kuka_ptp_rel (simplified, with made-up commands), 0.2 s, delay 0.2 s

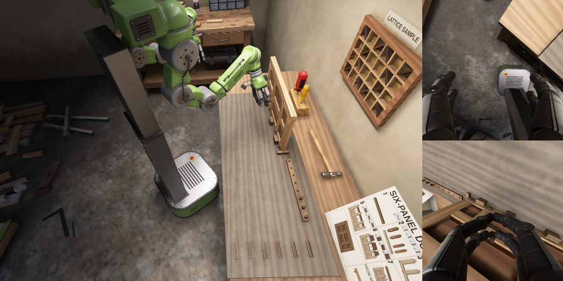R joints -2 -16 53 79 91 148 35, 463 -297 207, 3 -44 -90, 27 87 -42, 0, tips 18 -4 146, 18 6 146, -18 11 147, -18 -14 147. L joints 19 -33 88 58 61 -149 132, 425 315 230, 0 0 -100, 0 -100 0, 126, tips 18 74 147, 18 -74 147, -18 -74 147, -18 74 147. Torso joints 817. Base. Camera -219 -873 989, 31 54 -78, 81 -58 -8

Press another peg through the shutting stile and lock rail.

R: PTP_REL {A1 -2.31, A2 3.61, A3 -4.70, A4 5.37, A5 5.22, A6 -2.65, A7 11.88}
L: PTP_REL {A1 0.00, A2 0.10, A3 -0.08, A4 -0.06, A5 -0.02, A6 0.03, A7 -0.03}
